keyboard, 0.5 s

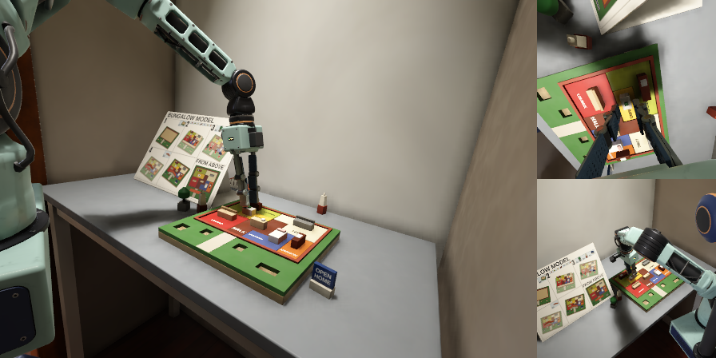R -31 208 618, 18 98 -11, 55 -1 83, 28. Base. Camera 283, 2 24 97, 100 -10 0

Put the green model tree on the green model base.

> a43 r40 w6 i8 e14 l7 z21
